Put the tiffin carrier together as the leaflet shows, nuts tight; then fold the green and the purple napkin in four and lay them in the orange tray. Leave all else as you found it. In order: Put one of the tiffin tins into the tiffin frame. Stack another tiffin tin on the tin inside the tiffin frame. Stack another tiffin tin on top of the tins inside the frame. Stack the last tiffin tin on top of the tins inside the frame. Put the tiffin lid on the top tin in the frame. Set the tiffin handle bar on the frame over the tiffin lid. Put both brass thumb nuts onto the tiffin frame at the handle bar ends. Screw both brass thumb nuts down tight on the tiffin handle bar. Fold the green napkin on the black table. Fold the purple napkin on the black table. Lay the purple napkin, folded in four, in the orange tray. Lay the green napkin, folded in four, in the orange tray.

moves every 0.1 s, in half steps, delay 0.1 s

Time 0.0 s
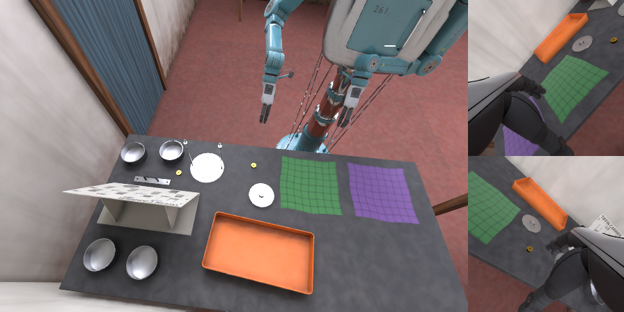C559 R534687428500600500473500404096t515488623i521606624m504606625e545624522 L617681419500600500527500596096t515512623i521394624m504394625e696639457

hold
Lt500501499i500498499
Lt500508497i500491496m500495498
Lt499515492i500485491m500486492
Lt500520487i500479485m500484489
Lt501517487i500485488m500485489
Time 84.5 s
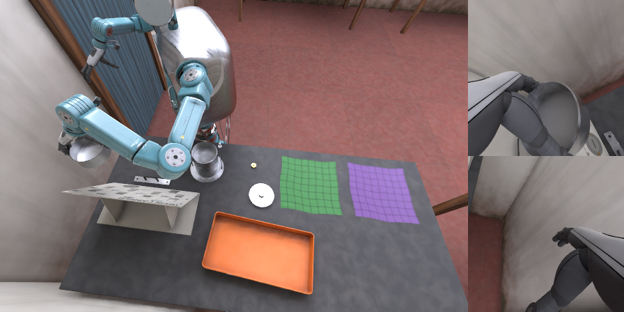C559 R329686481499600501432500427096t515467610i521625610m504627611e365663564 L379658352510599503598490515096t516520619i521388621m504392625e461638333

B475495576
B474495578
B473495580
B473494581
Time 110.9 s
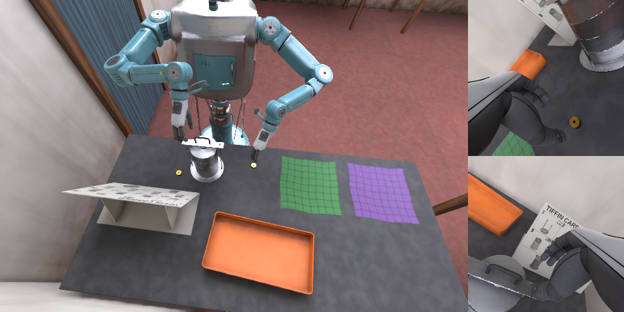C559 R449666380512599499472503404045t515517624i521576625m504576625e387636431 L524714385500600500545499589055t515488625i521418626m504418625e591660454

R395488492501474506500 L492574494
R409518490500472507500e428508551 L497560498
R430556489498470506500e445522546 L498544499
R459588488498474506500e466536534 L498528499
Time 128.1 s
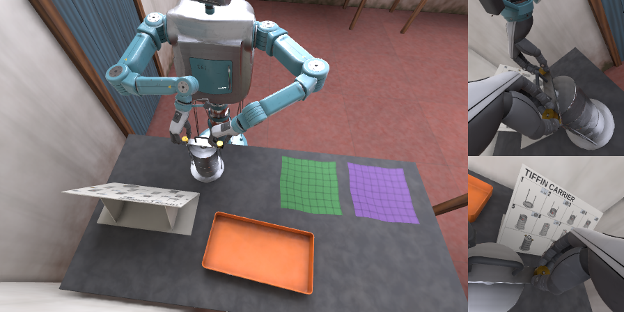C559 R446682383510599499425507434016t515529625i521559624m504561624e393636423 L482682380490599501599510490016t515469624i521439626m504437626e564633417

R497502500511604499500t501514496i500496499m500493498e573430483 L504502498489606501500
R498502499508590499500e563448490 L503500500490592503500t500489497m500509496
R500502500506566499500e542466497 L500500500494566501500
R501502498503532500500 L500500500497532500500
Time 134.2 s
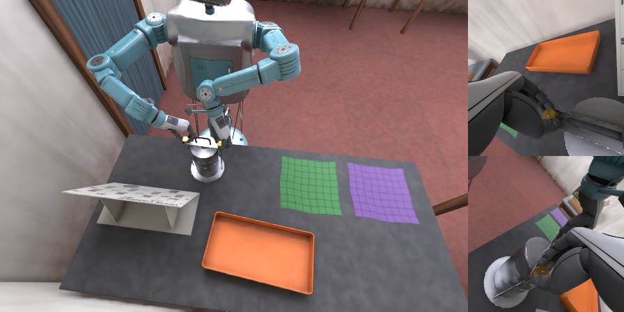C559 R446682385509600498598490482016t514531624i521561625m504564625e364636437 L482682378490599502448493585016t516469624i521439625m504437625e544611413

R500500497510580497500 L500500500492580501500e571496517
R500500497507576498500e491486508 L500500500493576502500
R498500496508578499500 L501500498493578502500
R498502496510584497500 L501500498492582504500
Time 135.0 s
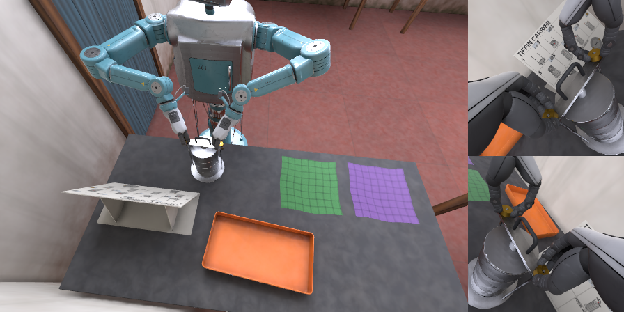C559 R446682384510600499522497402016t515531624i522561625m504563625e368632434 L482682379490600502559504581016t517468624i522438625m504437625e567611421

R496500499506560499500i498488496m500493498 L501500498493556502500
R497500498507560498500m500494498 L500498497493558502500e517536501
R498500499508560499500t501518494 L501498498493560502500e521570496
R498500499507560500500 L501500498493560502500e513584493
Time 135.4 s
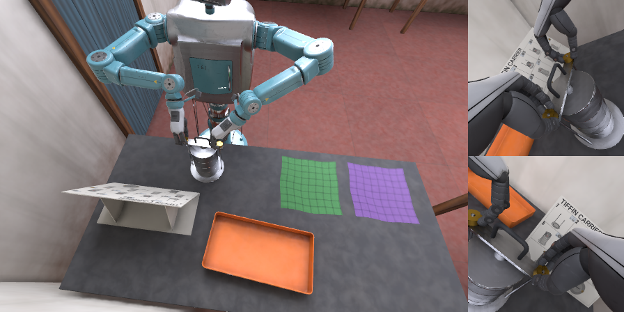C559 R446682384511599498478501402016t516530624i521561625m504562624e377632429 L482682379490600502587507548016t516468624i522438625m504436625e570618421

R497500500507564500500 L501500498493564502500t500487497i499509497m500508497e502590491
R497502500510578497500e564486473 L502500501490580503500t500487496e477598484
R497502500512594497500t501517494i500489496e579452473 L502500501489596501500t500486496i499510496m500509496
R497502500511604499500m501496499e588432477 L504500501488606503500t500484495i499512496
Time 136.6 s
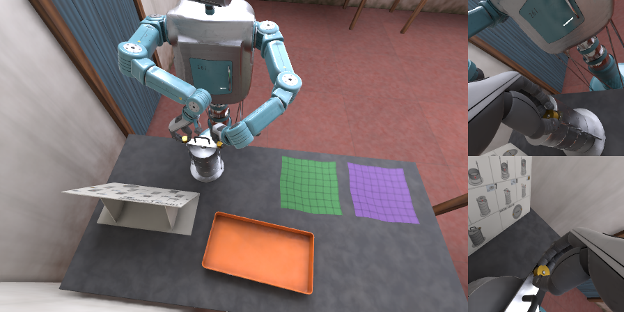C559 R445682384510599498401510508016t514530624i521560625m504563625e407618422 L483682379489599502560508420016t515469624i521439625m504437625e544637410

R502498501t501506499i500497499m500498500 L500498500t500494498i500503499m500503499
R502496501t500499500i501500500m500501500 L500496500498500499500t500501500i500499500m500499500
R500490500i500501500e499482504 L500490500t500501500i500499500m500499500
R500482500500496497500t499498500i500501500m500502500e499476504 L500482500498496499500t500501500i500498500m500498500
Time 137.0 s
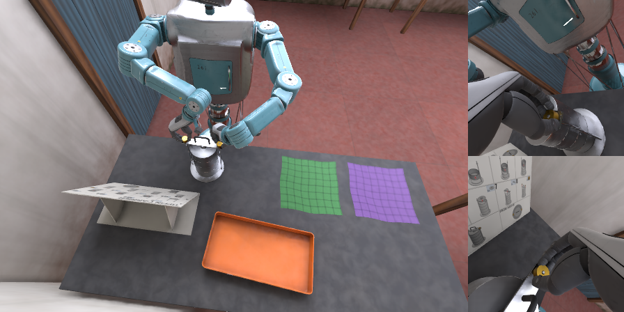C559 R445682384510599498401510508019t515529625i521561625m504564625e407618422 L483682379489599502560508420018t515470624i521438625m504436625e544637410

R502474501498472499500t500498500i500502500m500502500 L500474500501472498500t500501500i500498500m500497500
R502472501494444501500t500495500i500505500m500505500 L500474500505444496500t500505500i500495500m500495500
R503482500492416501500t500494500i500507500m500506500e454460517 L500482500508416496500t500506500i500493500m500495500
R501492498489398501500t501496500i500506500e437470520 L498492499510398497500
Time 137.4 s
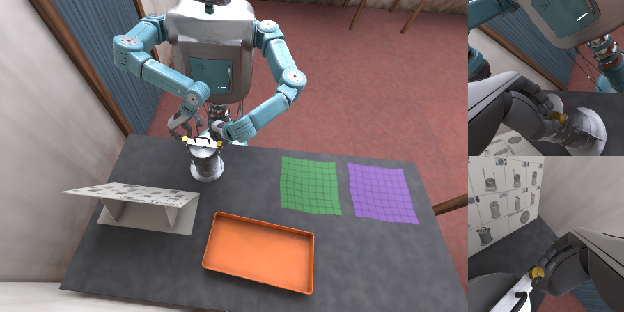C559 R445677384511599499403511479027t514525625i521565625m504568625e402610424 L482677379491600501580508440026t515474624i521434625m504432625e555635413

R502498501489392501500i500504501e424482523 L498498499511392499500m500498500
R502498501489394501500 L497500500511394499500
R502500501490404503500i500501500 L497500500510402500500i500499500e552458527
R502500501492416501500i500501500 L498500499509414502500
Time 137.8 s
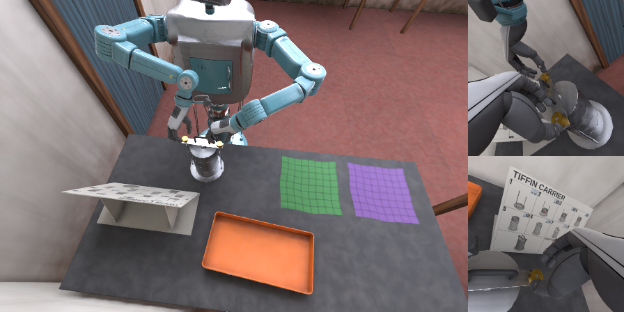C559 R446676384510599499439506421034t515522624i521570626m504571625e390607428 L482676379492600502600508505032t515477624i521430625m504429625e568632418

R500500500493422500500e434506530 L500500500509420502500
R499502502493424500500 L499502502508422499500e506476505
R499500502492422501500 L498500499508420499500t500501500e491494495
R500500500492422501500 L498498496508420499500
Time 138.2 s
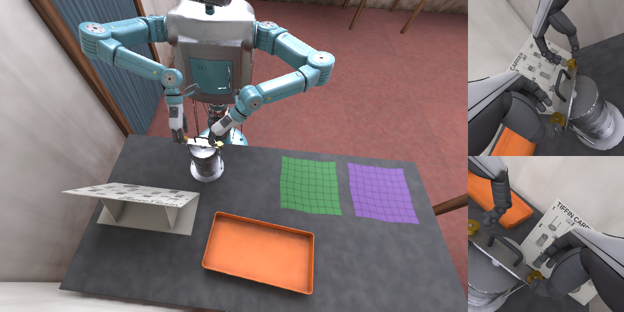C559 R446676384510599499502499400034t515522625i521571626m504571625e372609435 L482677379491600503574505567033t515477624i521429625m504429625e571624421

R502500501492422501500 L498498496508420499500
R500502503494422501500 L501500496507420500500
R499500502494424501500 L500500497507422500500e451488478
R500500500492428501500 L501500498507428498500
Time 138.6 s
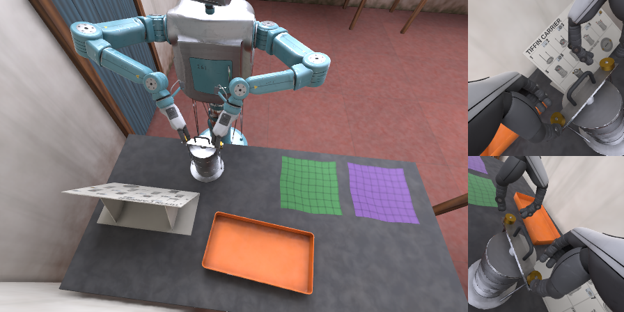C559 R446676385509600500556495417034t515522625i521571626m504571625e365612439 L482676379489599503525500597034t515478624i521429625m504429625e564622417

R498500499492432501500 L501498498507432498500
R500500500492434501500e492566491 L498500499508434499500
R500500500492424501500e499594484 L500502500508426499500
R499502502490414503500e520596475 L501502498510414497500
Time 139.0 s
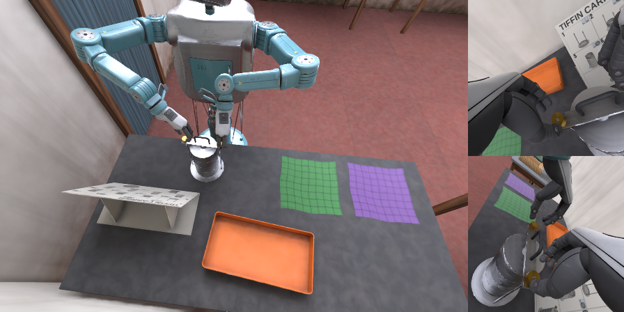C559 R446676385509600499589491455034t515522625i521571626m504571625e363625438 L482676378489599503474494596034t515478624i521429625m504429625e551621412

R499504502490404503500 L501504498510406497500e417486487
R499508502489394501500 L502510501510398497500e408462495
R499512502489396501500 L503512500510398497500e417472499
R499516502489410501500 L501514498510410497500e432492500
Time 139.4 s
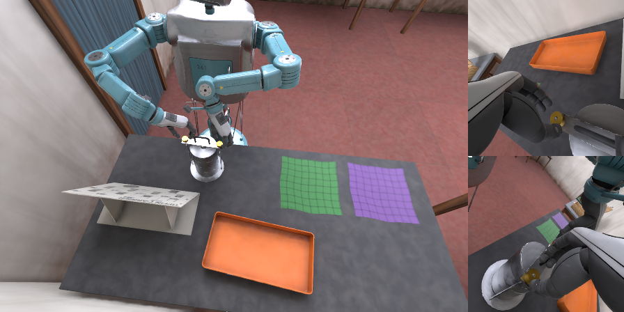C559 R445677385510600498596491525034t515522625i521571626m504571625e376635430 L482678378489599502417489555034t515478624i521429625m504429625e534616410

R500514500492434501500 L502516501507436498500e455494503
R500508500496468502500 L500508500503470500500e478492503
L500500500500492500500e494498501
Le500500500
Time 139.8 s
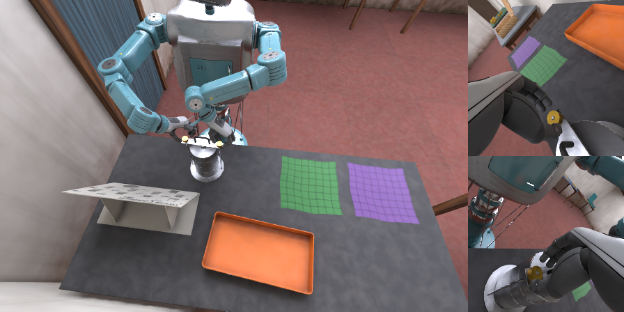C559 R445680385511599498580493560034t515522625i521571626m504571625e383636426 L482680378489599502403489520034t515478624i521429625m504429625e528615410

hold
R501500498
hold
hold
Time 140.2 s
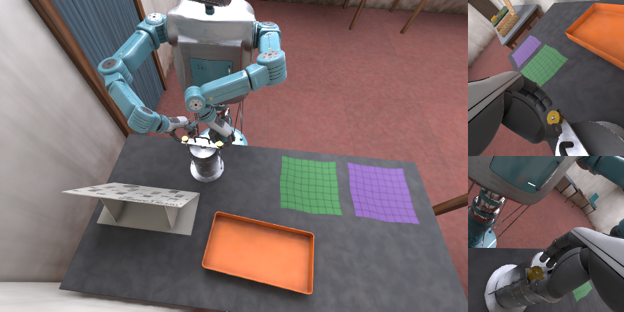C559 R445680385510599497580494560034t515522625i521571626m504571625e383636426 L482680378489599502403489519034t515478624i521429625m504429625e527615410

R500502500
hold
hold
hold
R499506502t500506500i500494500m500495500 L498506499t500496500i500504500m500505500
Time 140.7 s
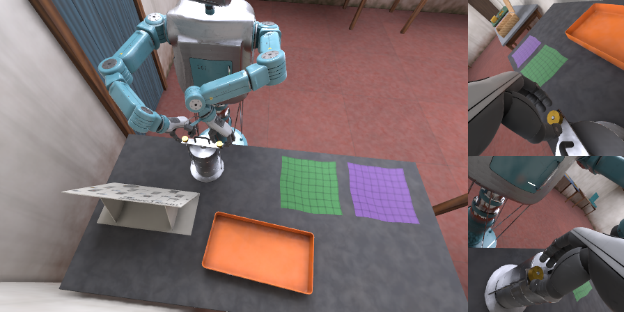C559 R445680385510599497580494560034t515522625i521571626m504571625e383636426 L482680378489599502403489520034t515478624i521429625m504429625e527615410

R498512503501498498500t500511500m500490500 L497512498t500490500i500509500m500510500
R498512503t500505500i500494500m500495500 L497512498t500498500i500501500m500501500
R499508502t500499500i500494500m500495500 L498508499t501491498i500505499m501502499
Rt500505498i499496499m500500499 Lt501484495i499508497m501503498
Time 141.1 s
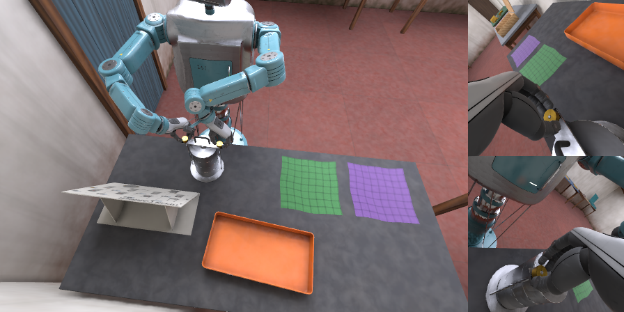C559 R445682386511599498579493560022t515527625i521565626m504564625e383637426 L482682378489599502403489520024t515473624i521434625m504434625e527616410

Rt501513496i499494497m501498498 Lt502479493i499512496m500507497
Rt502518495i499492497m501496498 L503502500500500497500m500505498
Ri500492497 Lt501481494i500510497m500506498
Ri500491497m500494498
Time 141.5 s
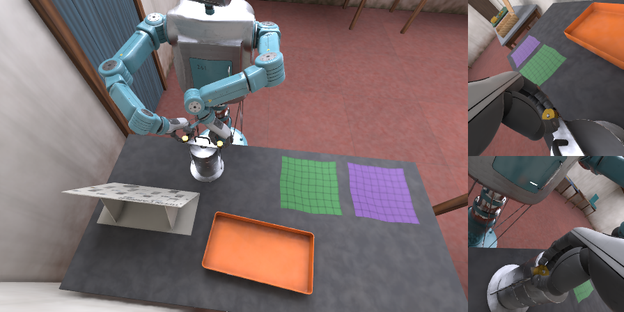C559 R445682386511599498579493561017t515531624i521562625m504564625e383637426 L482682378490599502403489520017t516469623i521438624m504436624e526617410

R503500500502506501500 L503500500500504500500m500506498
R503500500504530501500 L503500500497530500500t501480493i499510497m500506498
R503500500506560499500 L503500500493560502500
R501502498508588499500 L502500501490586503500
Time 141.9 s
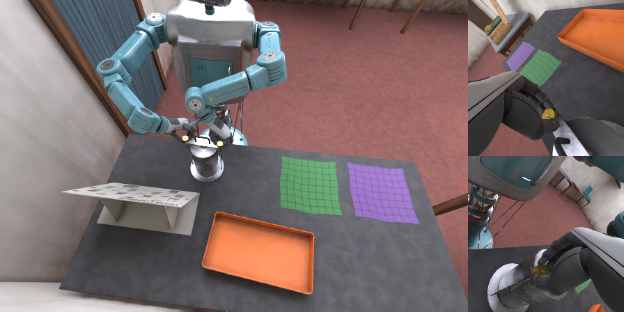C559 R445682386510600498591492541017t516530624i521562624m504563625e377638429 L482682378489599502409490541016t516469623i521438624m504437624e530615410

R501502498510602497500t501516495i499491497m500494498e422488549 L502500501489602501500e572478508
R503500500511598496500t501517495i499490497 L503500500489600501500
R501500498508588496500t502519493i499488496m500493497e453456535 L503500500492590501500
R500500497508582496500t502520493i499487495m500492497 L501500498493582502500
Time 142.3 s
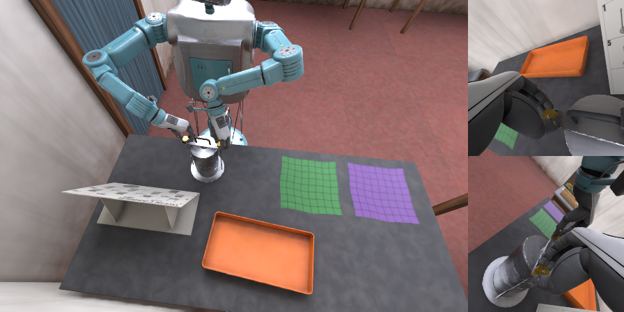C559 R446682386510600498596490473017t515531624i521562625m504564625e364633437 L481682378490599502457494590016t516468623i521438624m504437624e545612412

R500500497508576496500 L503500500493576502500e568498517
R500500497508572499500e491470508 L503500500492572501500
R500500497508574499500e500494500 L501500498492572501500
R498500496508580499500 L501500498493578502500t499482494i500512496
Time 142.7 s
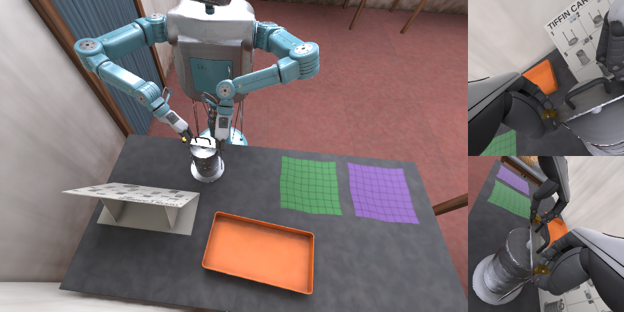C559 R446682386510599498568492427016t515532624i521562625m503564625e362627439 L481682379490599502510499599016t517468623i521437624m504436624e558612416

R496500495510586497500 L500500500490586503500
R496500495510584497500 L502502501490582503500e544500521
R496500495507574498500 L502502501493572502500e523488516
R495500496506564499500 L500500500493564502500
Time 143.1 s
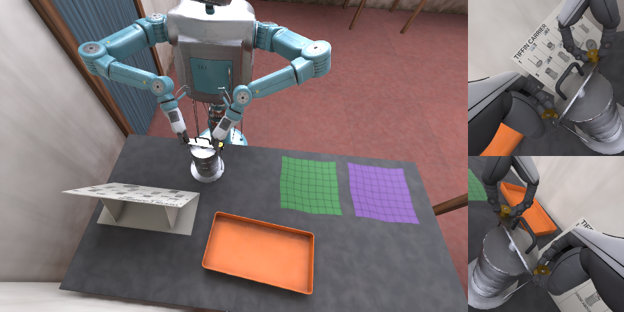C559 R446682385511599498516496401016t516531624i521562624m503563624e367628435 L481682379491600503563504577016t516467623i521437624m504435625e567612420

R497500498506560499500 L501500498493560502500
R498500499507560500500 L501500498493560502500e516534499
R498500499508562499500 L500500497493560502500m501508497e516568495
R498500499507562498500 L501500498495562504500e510586493
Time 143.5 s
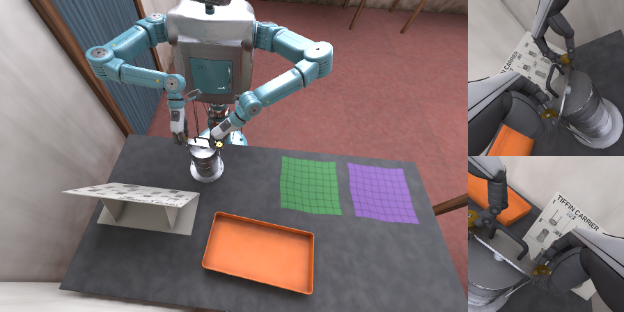C559 R446682385510599498477500403016t516531624i521561624m503563624e374628430 L481682379491600502588507548016t515467623i521437625m504435625e569615421

R498500499507562498500 L501500498493564502500t500485495e497590490
R497500500508580499500e566494473 L502500501490582503500t500484495e473586482
R499500502511600499500e588462472 L502502501489602504500
R497500500512610497500e590450478 L502502501489612504500
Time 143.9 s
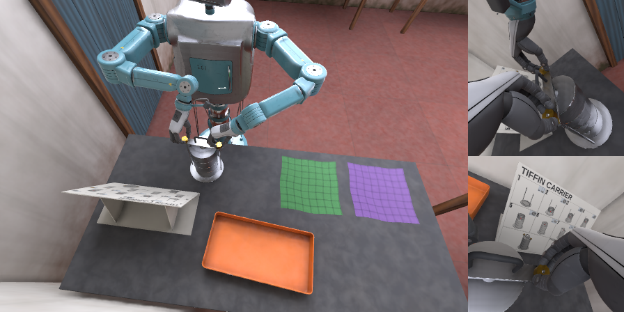C559 R445683384510599498423507437016t516531624i521561624m503563624e391625423 L482682379491600503598510484016t514467623i521438624m504435625e564636416

R497500500512610497500e584458486 L502500501488612503500
R499500502510598497500e575466492 L499500502489600501500
R499498502507580498500t500521492i499489496m501494498e554480496 L499500502492582501500t503483494m500509496
R500498503504548498500 L499500502494550501500
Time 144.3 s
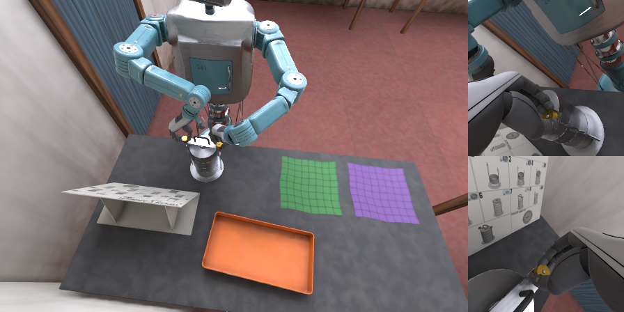C559 R445683384510600498401510504016t515530624i521561624m503563624e406618422 L483682379490599502563509423016t514468623i521439624m504436625e545637410

hold
L499500502
hold
Rt501517494i500491497m501494498 Lt501485495i499508497m501506497
Rt500506498i500497499m500498499e502490501 Lt500494498i500503499m500502499
